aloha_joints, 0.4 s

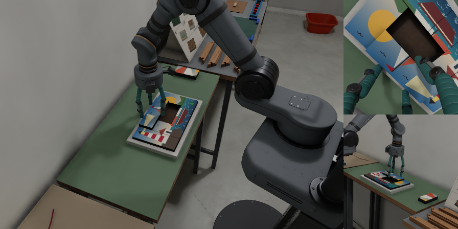R joints -2 -9 37 110 -9 38 -104, 564 83 47, 0 1 -100, -96 -27 0, 77. Torso joints 782. Base. Camera 57 612 756, 43 -56 -71, -80 -60 -1
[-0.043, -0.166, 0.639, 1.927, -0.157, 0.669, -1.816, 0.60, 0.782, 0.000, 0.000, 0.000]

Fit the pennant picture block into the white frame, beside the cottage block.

[-0.042, -0.166, 0.668, 1.934, -0.145, 0.626, -1.805, 0.56, 0.782, 0.000, 0.000, 0.000]
